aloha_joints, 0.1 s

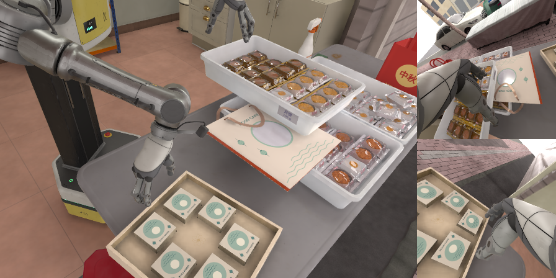R joints 85 76 -104 73 -95 84 -54, 600 -550 157, 4 11 -99, -36 -93 -12, 86, tips 10 0 134, 25 102 135, 7 102 135, -11 44 71. L joints 111 26 -76 69 -103 82 -112, 664 -120 410, 0 0 -100, -100 0 0, 104, tips 9 10 133, 25 -112 135, 6 -113 135, -11 -113 131. Torso joints 683. Camera 805 -979 754, -14 73 -67, 97 25 7
[1.936, 0.449, -1.334, 1.201, -1.793, 1.431, -1.955, 1.00, 0.009, 0.010, 0.133, 0.025, -0.112, 0.135, 0.006, -0.113, 0.135, -0.011, -0.113, 0.131, 1.486, 1.319, -1.820, 1.280, -1.664, 1.473, -0.940, 0.83, 0.010, 0.000, 0.134, 0.025, 0.102, 0.135, 0.007, 0.102, 0.135, -0.011, 0.044, 0.071, 0.683]

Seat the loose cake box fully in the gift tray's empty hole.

done
